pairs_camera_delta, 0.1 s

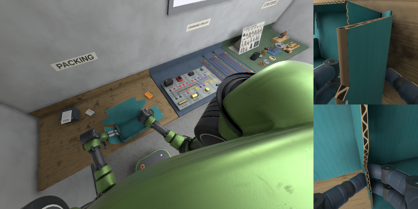R -115 92 941, -39 15 91, -82 39 -42, 0, tips 0 -5 141, 12 7 143, -12 9 144. L -329 241 834, 51 3 86, -68 64 37, 35, tips 0 30 146, 12 -22 147, -12 -21 146. Base. Camera 919, 0 -50 -87

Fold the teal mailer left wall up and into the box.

R: position x=+0 y=+2 z=+3 rotation rx=-0.4 ry=+0.3 rz=-0.1 thumb thumb_x=+0 thumb_y=+20 thumb_z=-11 index index_x=+0 index_y=-21 index_z=-13 middle middle_x=+0 middle_y=-19 middle_z=-9 | L: position x=+1 y=-1 z=+0 grip=+1 thumb thumb_x=+0 thumb_y=-3 thumb_z=+0 index index_x=+0 index_y=-2 index_z=+0 middle middle_x=+0 middle_y=-3 middle_z=+0 | base forward=+0 left=+0 turn_left=+0.0
